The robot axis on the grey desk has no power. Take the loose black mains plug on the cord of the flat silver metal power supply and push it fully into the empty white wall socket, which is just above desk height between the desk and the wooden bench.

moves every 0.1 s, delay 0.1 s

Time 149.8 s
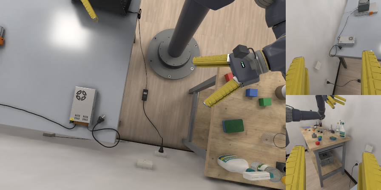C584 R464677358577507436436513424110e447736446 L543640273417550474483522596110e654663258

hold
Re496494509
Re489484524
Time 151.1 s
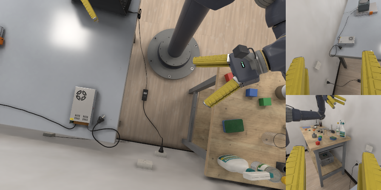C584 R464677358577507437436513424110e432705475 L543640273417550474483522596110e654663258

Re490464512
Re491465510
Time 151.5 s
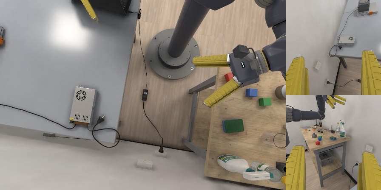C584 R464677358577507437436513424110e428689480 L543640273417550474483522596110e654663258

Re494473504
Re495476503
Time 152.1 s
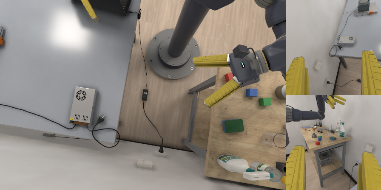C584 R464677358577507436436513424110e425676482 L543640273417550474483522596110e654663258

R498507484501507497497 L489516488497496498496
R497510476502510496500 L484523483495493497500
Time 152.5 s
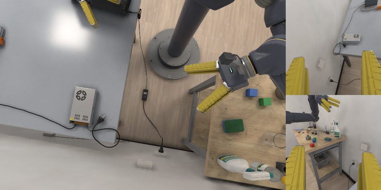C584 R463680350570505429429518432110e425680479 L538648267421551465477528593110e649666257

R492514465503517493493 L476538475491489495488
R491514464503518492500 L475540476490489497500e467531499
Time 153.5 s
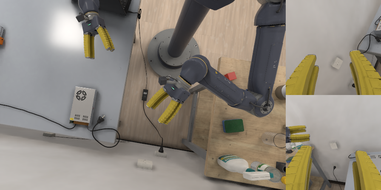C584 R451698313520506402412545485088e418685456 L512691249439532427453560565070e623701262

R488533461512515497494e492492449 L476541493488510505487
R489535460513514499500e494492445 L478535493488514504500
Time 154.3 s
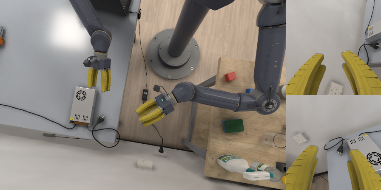C584 R444728279485542411414539533066e417680410 L496714245413508452474575560038e633705265

R499536462517508507492 L495506502494516498497
R499536463516509508500 L497504502495513498500
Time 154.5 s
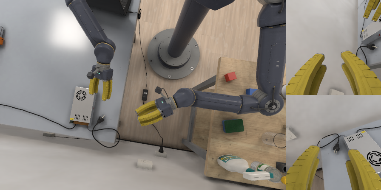C584 R444737271478552417414531542060e420678397 L495715246407507463482579559035e635703264

R500536464515509508493 L499503501496509498500
R501535466514509509500 L500502501498505498500
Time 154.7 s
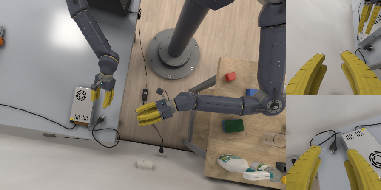C584 R444745263470559425416520550053e426678383 L494716246405507470488581557034e636701263

R501531469512510509497
R502525475508509508500
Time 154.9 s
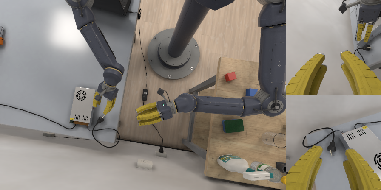C584 R444752256461564433418510557048e434679371 L494716246404508473491582557034e636700263

R502517484505506506500
R501510492503503504500
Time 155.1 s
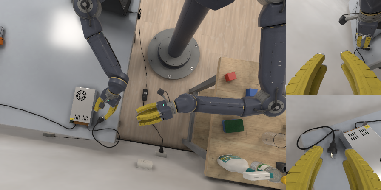C584 R444757251454565439422503562047e442682362 L494716246404508473491582557034e636700263

hold
hold
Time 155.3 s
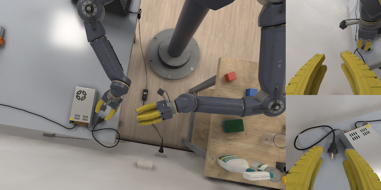C584 R444758250452565441422500563047e446683358 L494716246404508473491582557034e636700263

R499501500
R497507496
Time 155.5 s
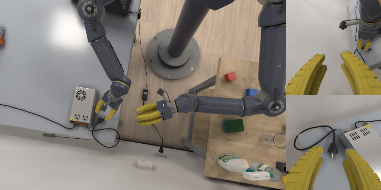C584 R444758250452564441423500563047e446683358 L494716246404508473491582557034e636700263

R494514493
R491521490
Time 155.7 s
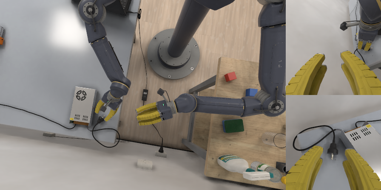C584 R443760248452565441423500563047e447684357 L494716246404508473491582557034e636700263

R489524487
R489521487
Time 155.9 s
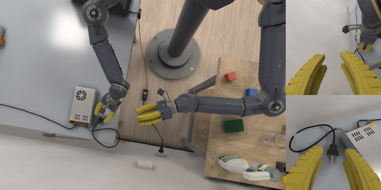C584 R441765246452565441423500563047e449687356 L494716246404508473491582557034e636700263

R491515489
R492511491
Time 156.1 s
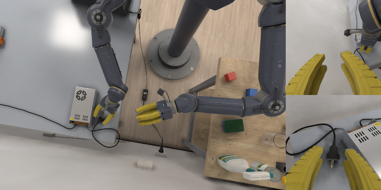C584 R439769243452565441423500563047e453690354 L494716246404508473491582557034e636700263

R493509492
hold
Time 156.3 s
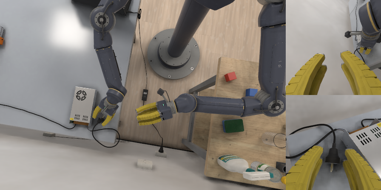C584 R437771241452565441423500563047e456692352 L494716246404508473491582557034e636700263

hold
R500500500
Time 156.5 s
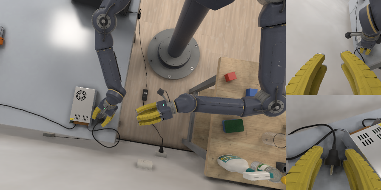C584 R437772241452565441423500563047e458693351 L494716246404508473491582557034e636700263

R500500499500501500460
R500500500500501500460
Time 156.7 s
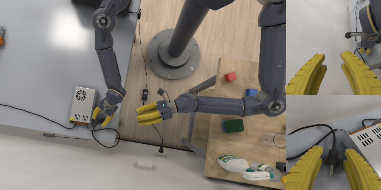C584 R437772241451564441423500563047e458693351 L494716246404508473491582557034e636700263

R500500500500500500460
hold
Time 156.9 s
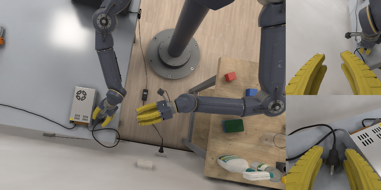C584 R437772241451564441423500564047e458693351 L494716246404508473491582557034e636700263

R500500500500500500460
R500500500500500500463
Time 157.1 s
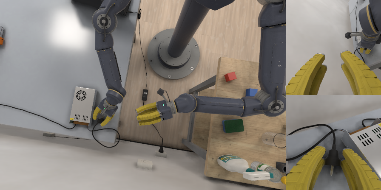C584 R437772241451565441423500564035e458693351 L494716246404508473491582557034e636700263

hold
hold
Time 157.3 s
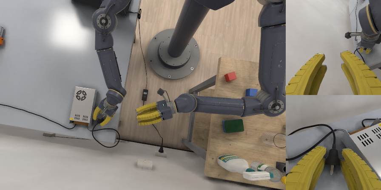C584 R437772241451565441423500564033e458693351 L494716246404508473491582557034e636700263

hold
hold
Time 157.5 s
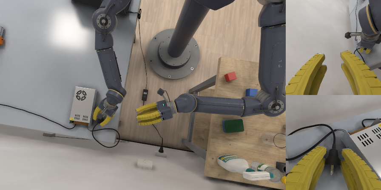C584 R437772241451565441423500564033e458693351 L494716246404508473491582557034e636700263

R501492501e495492501 L499501501499503499500
R502482502499500500500e488485503 L499502502497506498500
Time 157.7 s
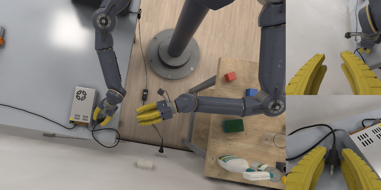C584 R437772241451565441423500564033e458693351 L494716246404509474492582557034e636700263

R505472504499498499500 L499503503496510497500
R509468505498495497500 L499505505495514496500
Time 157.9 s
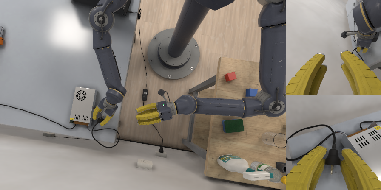C584 R437767241452564440423500563033e455690352 L494717247403510479496583555034e636698262

R514470506497490495500 L500506505494516495500
R520475506495486493500 L502507506493516493500
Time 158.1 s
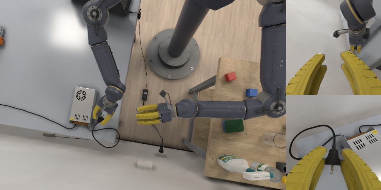C584 R440760243456564437420503560033e450685354 L493718248401512489505586551034e636697261

R522480506494484492500 L503507506493516492500
R523483507494483491500 L503507505493516492500
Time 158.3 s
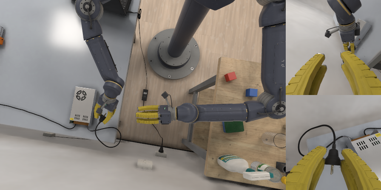C584 R444755244466563431414510550033e444681359 L494719249401517500515588545034e636694260

R523485507494482491500 L504508505494515491500
R523486507494482491500 L504507505494515490500
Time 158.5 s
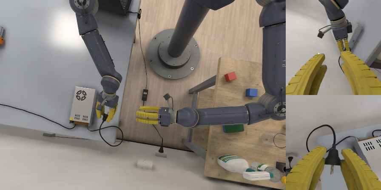C584 R449752246479562425410517539033e439679364 L495721250403523510525589539034e635690259

R523486507495482491500 L504507503493515489500
R524487507495482491500 L505507502493514488500
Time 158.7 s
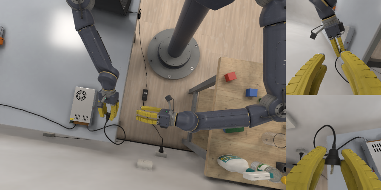C584 R454749247493560420407524527033e435678368 L496723251407531520536588531034e633685257

R524487507495482490500 L505507501493513487500
R524488508496482491500 L504506500493512486500
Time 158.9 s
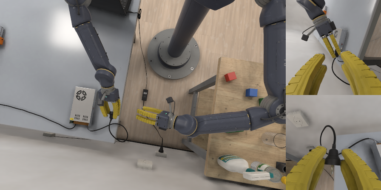C584 R459746249507557418406531514033e433675371 L497724252412540527546586522034e630679255

R524488508497482491500 L503505498493510486500
R524489508497482491500 L503503497493508487500e479467495
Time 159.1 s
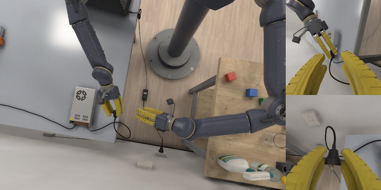C584 R464743250521554418407537501033e431672372 L498726252419550531556582514034e626673254

R523489508497482491500 L502502497495506490500e483474497
R524490508498481492500 L500501497497503493500
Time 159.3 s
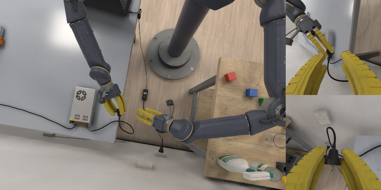C584 R469741252535550421410543488033e431667371 L498726251426558533563577507034e622666253

R525491508498481492500
R524491508499482492500 L500500500499501499500
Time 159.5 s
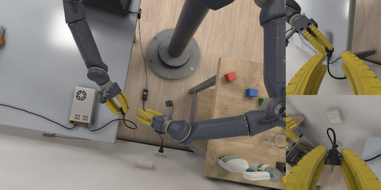C584 R475739254548547426415547475033e433663368 L498726250429562533567575505034e619663252

R523492507499483493500
R520493507499484493500 L500499500500500500500
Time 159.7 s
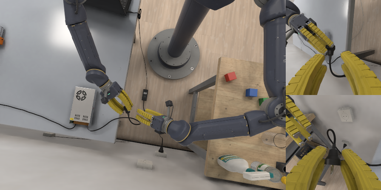C584 R480737256560543432422552464033e435661366 L498727250429562534567574504034e619662252

R516496506500488495500e506507493
R510498504500492497500
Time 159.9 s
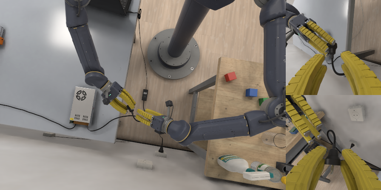C584 R484736257569540439429555456033e437661363 L498726250429562534567574504034e619662252

R505499502500496498500
hold
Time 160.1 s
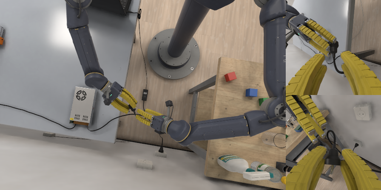C584 R486736258572539443432556452033e437662362 L498726250429562534567574504034e619662252

hold
hold
L495506499
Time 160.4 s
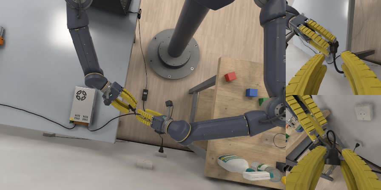C584 R485736258572539443433556452033e438663362 L498726250429562534567574504034e619662252

L489511498
L483516500
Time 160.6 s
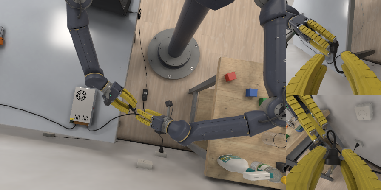C584 R486736258572539443432556452033e438663362 L498727250429562533567574504034e618663252

L481518500
L482516503
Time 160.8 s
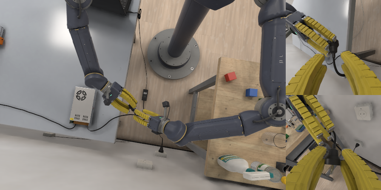C584 R485736258572539443432556453033e438663362 L494730250429562534567574504034e614665253

L485513505500500500500
L488510506
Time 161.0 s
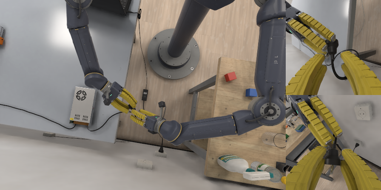C584 R485736258572539443432556453033e438663362 L490734250429562534567574504034e610668253

L489509506
L493505504
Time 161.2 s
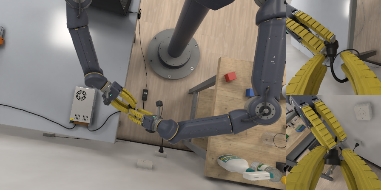C584 R485736258572539443432556453033e437662362 L488736251429562534567574504033e607670254

hold
hold
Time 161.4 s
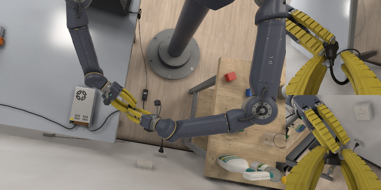C584 R485736258572539443432556453033e437662362 L486738252429562534567574504033e606671254

L499499502500500500465
hold
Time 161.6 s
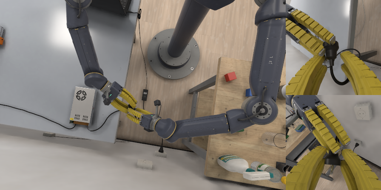C584 R485736258572539443432556453033e437662362 L486738252429562533567574504033e606671254

hold
L499500501
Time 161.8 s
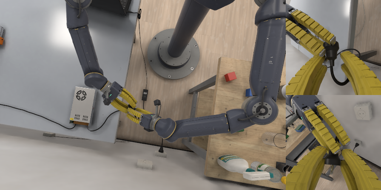C584 R485736258572539443432556453033e437662362 L486738252429563533567574504033e606670254

hold
hold
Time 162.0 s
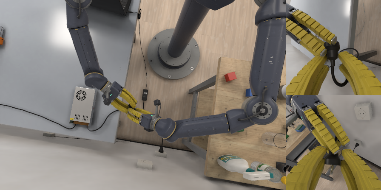C584 R485736258572539443432556453033e437663362 L486737252429562533567574504022e606670254

hold
hold
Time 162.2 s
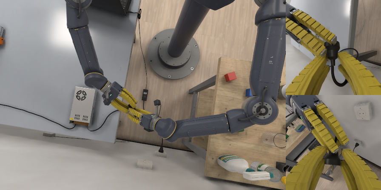C584 R485736258572539442432556453033e437663362 L486737252429562533567574504019e606670254

hold
hold
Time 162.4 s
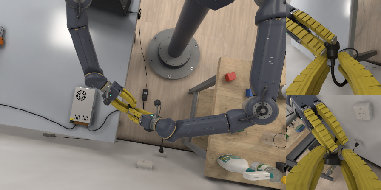C584 R485736258572539443432556453033e437663362 L486737252429562533567574504018e606670254

hold
hold
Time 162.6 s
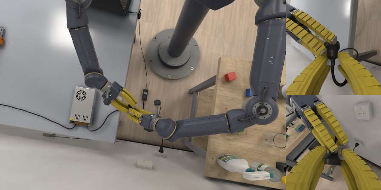C584 R485736258572539443432556453033e437663362 L486737252429562533567574504018e606670254

R500500500500500500500
hold
hold
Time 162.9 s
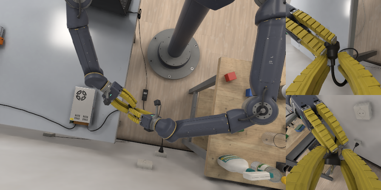C584 R485736258572539442432556453033e437662362 L486737252429562533567574504018e606670254

hold
hold
R500500500
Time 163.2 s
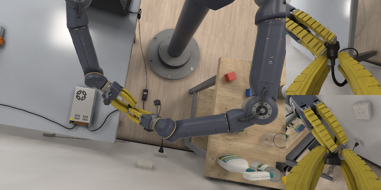C584 R485736258572539442432556454033e437663362 L486738252429562533567574504017e606671254

hold
hold
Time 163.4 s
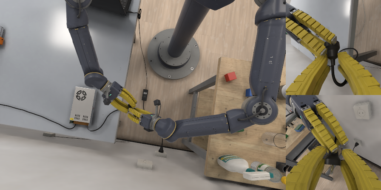C584 R485736259572539442432556454033e437663362 L486738252429562533567574504017e606671254

L500500501500501501500
R500500500500500500514
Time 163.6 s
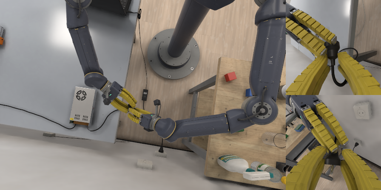C584 R485736259572539442432556454033e437663362 L486738252429562533567574504017e606671254

hold
hold
